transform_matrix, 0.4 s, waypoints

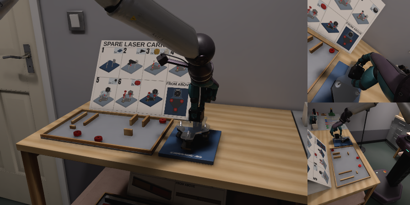R 705 -247 89, 1 5 -100, 99 13 2, 48, tips 15 15 124, 24 78 125, 6 78 126, -10 42 56, -22 41 51. Camera -26 -503 388, 83 46 -33, 48 -88 -2
matrix: -0.135 0.991 0.014 0.705 0.990 0.135 0.052 -0.247 0.049 0.021 -0.999 0.089; gripper: 0.048; thumb: 0.015 0.015 0.124; index: 0.024 0.078 0.125; middle: 0.006 0.078 0.126; ring: -0.010 0.042 0.056; little: -0.022 0.041 0.051

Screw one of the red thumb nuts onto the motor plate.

matrix: -0.135 0.991 0.015 0.706 0.990 0.134 0.052 -0.247 0.050 0.021 -0.999 0.095; gripper: 0.057; thumb: 0.015 0.010 0.124; index: 0.024 0.083 0.125; middle: 0.006 0.083 0.126; ring: -0.010 0.040 0.064; little: -0.021 0.040 0.057
